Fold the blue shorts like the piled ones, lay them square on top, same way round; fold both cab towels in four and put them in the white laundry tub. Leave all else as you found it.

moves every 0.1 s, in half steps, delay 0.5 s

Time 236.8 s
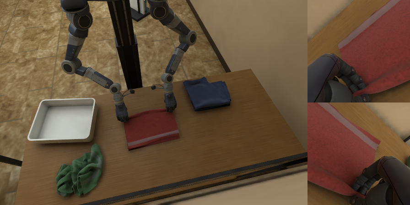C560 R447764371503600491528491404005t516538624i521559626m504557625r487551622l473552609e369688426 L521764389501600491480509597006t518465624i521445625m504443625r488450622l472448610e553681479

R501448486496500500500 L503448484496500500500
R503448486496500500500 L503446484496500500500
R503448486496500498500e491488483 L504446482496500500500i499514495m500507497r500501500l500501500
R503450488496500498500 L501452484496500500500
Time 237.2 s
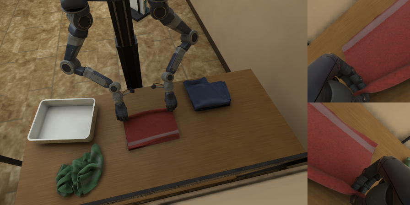C560 R447759369503600491528491404004t515538623i521559626m504557625r487551622l473552609e367687425 L522759388502600491479509597005t518464624i521445626m504443625r488450622l472448610e555679479

R501470494 L501470492i500515494
R498490500498500500500 Lt499477491m501507497
L500498502498500500500
hold
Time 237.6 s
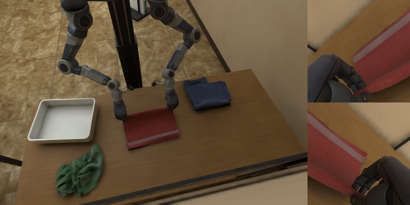C560 R448748366503599488528488405004t515538623i521559626m504557625r487551622l473552609e365685423 L523747384502599488479512597005t518464624i521444626m504444626r488450622l472448610e558675478

Li498515494r500501500
hold
hold
L500500500
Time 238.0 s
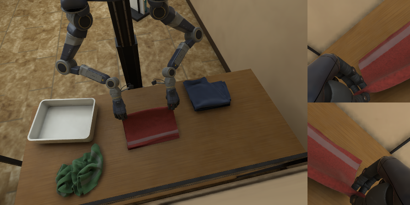C560 R448742364504599487528486405004t515539623i521559626m504557625r487551622l473552609e364683421 L523742382503599487480513597004t519464624i522444626m504444626r488451622l472449610e560673477

L500502500l500501500
hold
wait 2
R501472490 L501472488e513486483
R504446476498502500500 L502444476498500498500e522476472
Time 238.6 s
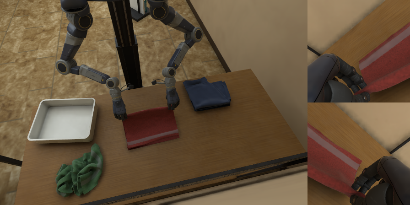C560 R448742364504599486528486405004t515539623i521559626m504557625r487551622l473552609e364683421 L523742382503599486480514597004t519464624i522444626m505444626r487452622l472449610e560673477

R504438472 L502438472498502498500
R504438474496500500500 L504438472498502498500
R502438474t502520492 L504436472496502500500
R502438474496500500500e503480468 L504438472496502500500i498516494
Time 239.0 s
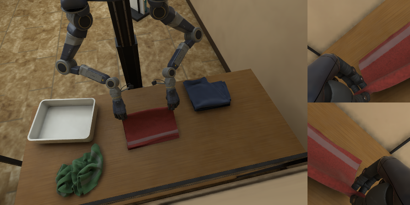C560 R448742364504599486528486405004t515539623i521559626m504557625r487551622l473552609e364683421 L523743382503599486480514597004t519464624i522444626m505444626r487452622l472450610e560674477

R502436474e503478464 L504438472
R504438474e505478466 L502438472498502498500
R504438474496502500500e507478466 L502438472496504498500m500508497
R504438474 L504438472e517462469
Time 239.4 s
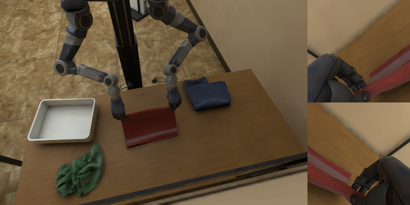C560 R449730358504599485527484405004t515539623i521559626m504557625r487551622l473552609e365681417 L524730375504599485480515597004t519464624i522444626m505444626r487452622l472450610e565668471

R502438474 L504438474496502500500e513462467
R502438474496500500500 L502438472r500501500e513462469
R502438474 L504438472498502500500t499476491i499517494
R502442476498500498500 L504440474498502500500
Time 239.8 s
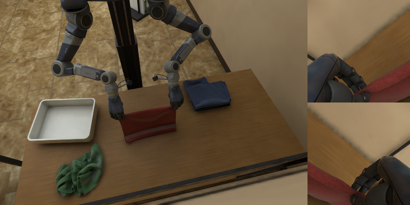C560 R450714351504598483527482405004t515539623i521559626m504557625r487551622l473552609e365676409 L525714368504598483483518597004t519464624i521444626m505444626r487452622l472450610e568662464

R501464486 L501462486l501501500
R500488498498500500500 Lt498475490m500508496
Li497517493
hold
